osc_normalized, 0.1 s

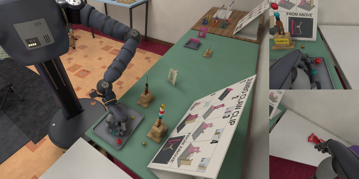R 477 -294 384, 0 0 -100, 100 0 0, 96, tips 15 -12 123, 21 106 124, 4 106 125, -13 107 122, -28 104 102. L 609 64 5, 33 -55 -76, -89 -45 -6, 4, tips 18 -33 106, 19 -59 108, 6 -45 63, -10 -43 56, -22 -42 51. Base. Camera 903 -51 584, -56 44 -70, 63 77 -1

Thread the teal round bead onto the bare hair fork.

[0.000, 0.000, 0.000, 0.000, 0.000, 0.000, -1.00, 0.000, 0.000, 0.000, 0.000, 0.000, 0.000, 0.000, 0.000, 0.000, 0.000, 0.000, 0.000, 0.000, 0.000, 0.000, 0.002, -0.002, -0.005, 0.007, 0.000, 0.002, 1.00, 0.000, 0.000, 0.000, 0.000, 0.000, 0.000, 0.000, 0.000, 0.000, 0.000, 0.000, 0.000, 0.000, 0.000, 0.000, 0.000, 0.000, 0.000]
